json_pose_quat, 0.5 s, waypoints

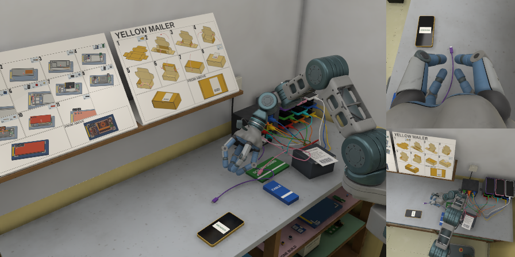R 268 -539 102, 69 4 -72, -48 -73 -50, 32, tips 0 -26 157, 26 0 157, 0 26 157, -26 0 157. Base. Camera 1098 218 854, -57 -67 -47, -76 66 -1
{"arm": {"position": [0.268, -0.539, 0.102], "rotation": [0.154, -0.864, 0.336, -0.341], "gripper": 0.032, "thumb": [0.000, -0.026, 0.157], "index": [0.026, 0.000, 0.157], "middle": [0.000, 0.026, 0.157], "ring": [-0.026, 0.000, 0.157]}, "base": [0.000, 0.000, 0.000]}

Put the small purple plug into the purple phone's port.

{"arm": {"position": [0.301, -0.542, 0.065], "rotation": [0.163, -0.875, 0.308, -0.337], "index": [0.025, 0.000, 0.157]}}
